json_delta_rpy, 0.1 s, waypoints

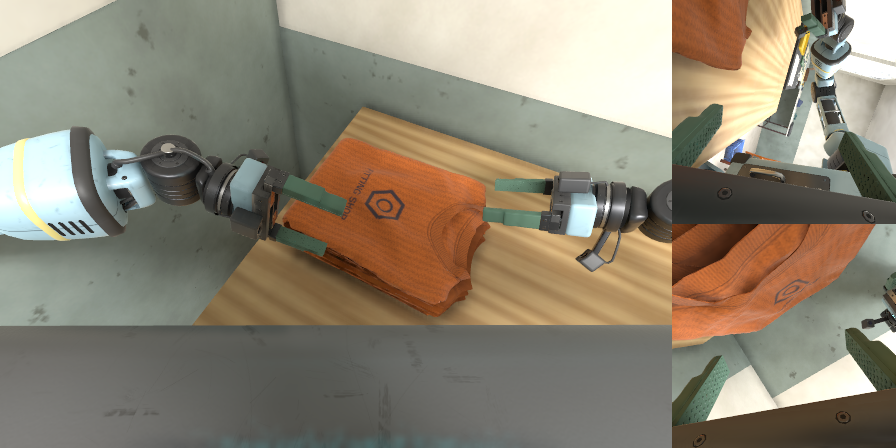R 455 -265 165, 39 84 -38, -78 52 35, 110. L 363 14 219, -28 -93 -23, -6 -22 97, 110. Base. Head 0 57. Camera 143 0 572, 54 0 -84, 0 -100 0

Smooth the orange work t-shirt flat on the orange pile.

{"right": {"position": {"x": 34.0, "y": 29.6, "z": 9.6}, "rotation": {"roll": 6.4, "pitch": 9.2, "yaw": -3.0}}, "left": {"position": {"x": -9.3, "y": 4.4, "z": 1.6}, "rotation": {"roll": 0.6, "pitch": 0.0, "yaw": 2.1}}, "base": {"forward": -0.1, "left": 0.1, "turn_left": 0.0}, "head": {"pan": 0.3, "tilt": 0.0}}
